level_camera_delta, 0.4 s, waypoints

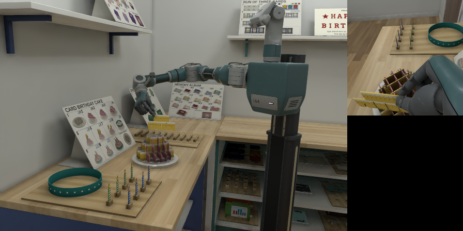R -93 296 1456, 62 74 -26, -42 4 -91, 0, tips 15 41 125, 17 54 126, 6 44 69, -10 41 61, -22 40 55. Base. Camera 504, 0 20 98, 100 -2 0

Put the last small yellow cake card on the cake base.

R497484431499465498501t502506498i501494498m500500500r500500500l500500500 B500500500
